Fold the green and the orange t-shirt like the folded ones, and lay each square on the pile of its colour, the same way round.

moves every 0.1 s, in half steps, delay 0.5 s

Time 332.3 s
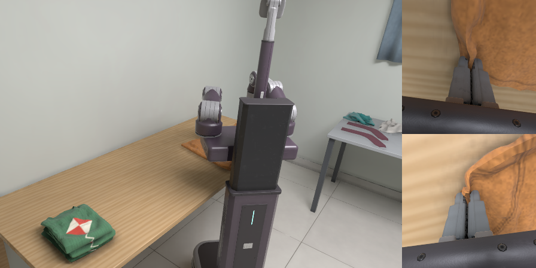C524 R585725700503600498430501428007e588599688 L519724741484597517430501428006e524627676

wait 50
R500494496502500501500 L498500495
R500486496503500497500 L498496495501502498500
R499480497504500495500 L498492495504502495495
R498474495504500495500 L497488497504502495500
R497472492505498493500 L498486495504502495500
R496470489505498493500 L498486495507502494500
R492470488505500493500 L497484497507502494500
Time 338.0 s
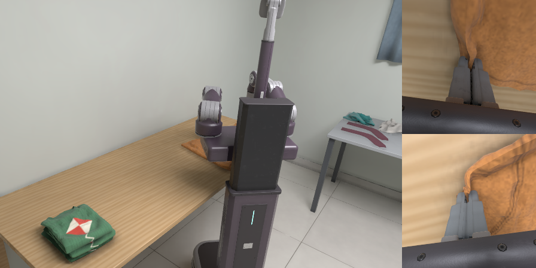C524 R585724700503600498430501429003e588598688 L519724741484597516430501428006e524626676

R489470486505500493500 L497484497507502494500
R487470485508500492500 L497484497507502494500
R486470483508500492500 L496486494506502492500
R483470479506500492500 L496486494506502492500
R480472476506500492500 L497486492508502492500
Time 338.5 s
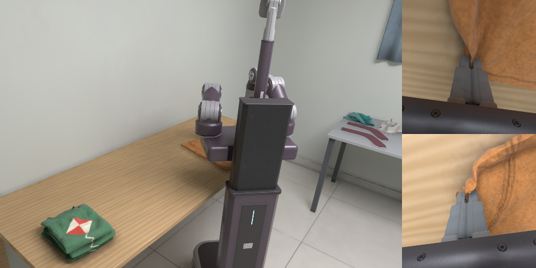C524 R584717699508600503431507428003e586593682 L518721740489597521429507430004e522621675

R479474473508500492500 L497488492508502492500
R475476472508500492500 L495488491508502492500
R473480471508498492500 L495488491508504491500
R472484468506498492500 L492490492508504491500
R471488468506500492500 L492492492508502491500
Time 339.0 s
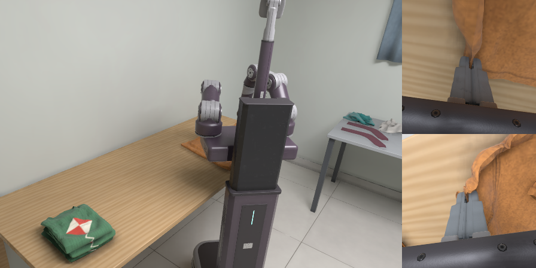C524 R580710695515599509432516429003e582586673 L517718739495596527428516432004e520615674

R469490467508500492500 L495494491508502492500
R469494467508500492500 L495496491508502492500
R471498466508500492500 L493498491508504492500
R471504468508500491500 L493500491508504491500
R470508469508498491500 L494500493508502491500
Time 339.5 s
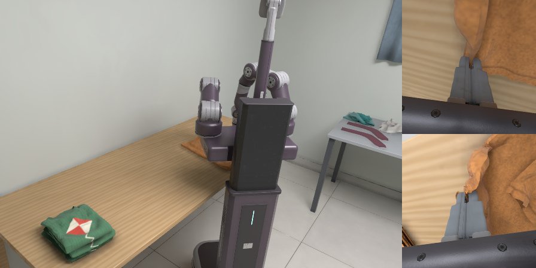C524 R574705689521597515434525430003e575583662 L516715738502594533428525435004e516610672

R473512471506498492500 L494502493510502491500
R475514472505500493500 L497504492509504493500
R476516474507500494500 L496504494508504492500
R480520476508500492500 L496504494508502492500
R483522479508498492500 L496506494508502492500
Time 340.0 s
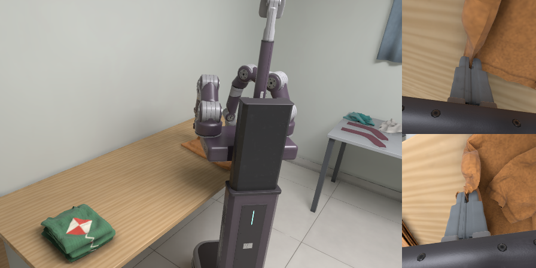C524 R565704680529593523436537432003e567584653 L514715736510591540429535439004e512610667

R484522482507498494500 L498508495508502492500
R488522484507500494500 L500508496508502492500
R490522487507500494500 L500508496507502494500
R494522489505500493500 L500506496507502494500
R495522491505498493500 L499506497507502494500
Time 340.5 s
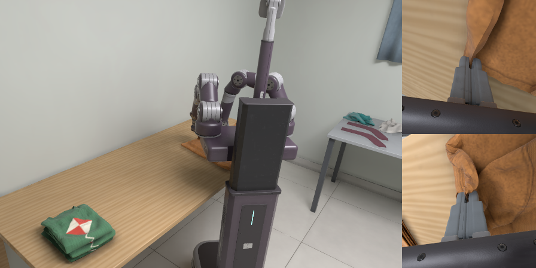C524 R559709673536589528440545434003e558590646 L512717734517587546431544443004e509616660

R496522494504498495500 L501506498507502494500
R498520495506500496500 L501506498506502496500
R500516496506500496500 L501506498506502496500e495510498
R501514498 L501504498
R501510498501500498500 L503502499
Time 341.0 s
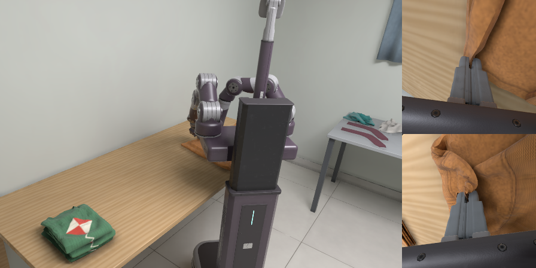C524 R556714670541585533443552436003e552599642 L511719734522583551432551447004e508622655

L503500499501500498500
hold
hold
hold
R503498499
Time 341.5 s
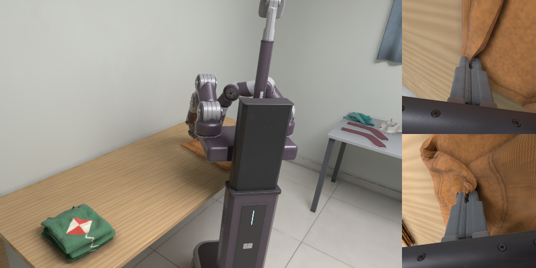C524 R555720669544582537445557438003e549606640 L511721733526580554433556450004e506626654

R504498500 L504498500
R507498499
L505498498
R503498499
L503496499
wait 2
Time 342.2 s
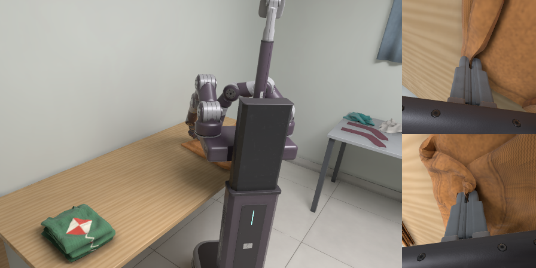C524 R555720669544582537446557438003e548606640 L511721734527580554434556450004e506627654

hold
R503498499497500503510 L503498499496498505510
R503498499492500508505 L503498499492498509505
R502498501488502512500 L502498501487496514500
R502500501482502516500 L499498502481494518505
R502500501478502521504 L499498502477492523500
R504500500475502522507 L500498500474492524507
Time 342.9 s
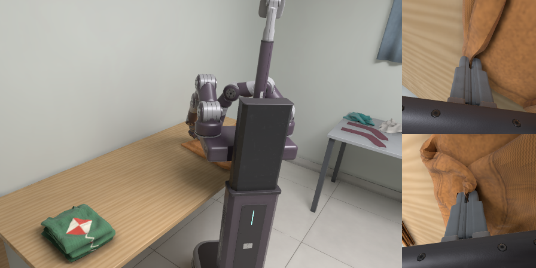C524 R556720669544582537446557438003e549606640 L512721733527580554434556450004e506626654

R503498499475502522500 L502496501476492525500
R503498499476502520504 L503496499477492523503
R501500498476504520500 L501496498480494522500
R500500496475504517504 L495496498480492522503
R497500492475502517500 L494496499481492522500
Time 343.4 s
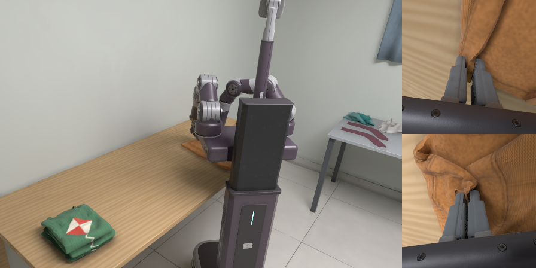C524 R556720669536589527440544434007e553601646 L511721734516588545430543442013e510617664

R497502492475502517504 L496496500482492521504
R495502491478502515500 L495498498483494519500
R493500491484502511500 L495498496487494516500
R489498486490502509500 L494498493488496512500
R487498485493500506500 L493496491492498509500
